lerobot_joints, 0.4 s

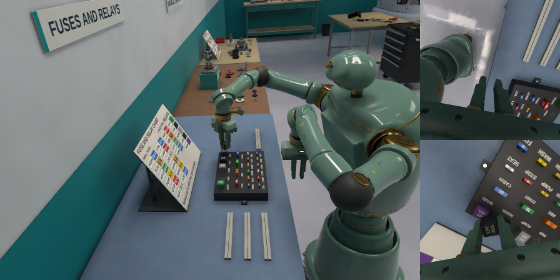R joints 122 33 -106 86 -107 104 -17, 577 -182 110, 0 -1 -100, -58 82 0, 27. L joints 114 43 -76 132 152 -124 35, 369 150 152, 1 -1 -100, 99 -17 1, 15. Torso joints 213. Base. Camera 678 962 765, -3 -88 -48, -99 8 -8
{"right_j1.pos": 122.5, "right_j2.pos": 32.6, "right_j3.pos": -105.7, "right_j4.pos": 86.1, "right_j5.pos": -106.9, "right_j6.pos": 104.0, "right_j7.pos": -16.9, "right_grip.pos": 24, "left_j1.pos": 114.0, "left_j2.pos": 43.0, "left_j3.pos": -76.1, "left_j4.pos": 132.2, "left_j5.pos": 152.4, "left_j6.pos": -123.9, "left_j7.pos": 35.2, "left_grip.pos": 14, "t1.pos": 213.4, "forward.pos": 0.0, "left.pos": 0.0, "turn_left.pos": 0.0}

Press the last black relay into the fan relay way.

{"right_j1.pos": 121.2, "right_j2.pos": 22.3, "right_j3.pos": -105.0, "right_j4.pos": 78.4, "right_j5.pos": -105.0, "right_j6.pos": 103.0, "right_j7.pos": -31.9, "right_grip.pos": 0, "left_j1.pos": 113.9, "left_j2.pos": 43.1, "left_j3.pos": -76.0, "left_j4.pos": 132.3, "left_j5.pos": 152.4, "left_j6.pos": -123.9, "left_j7.pos": 35.1, "left_grip.pos": 14, "t1.pos": 213.4, "forward.pos": 0.0, "left.pos": 0.0, "turn_left.pos": 0.0}
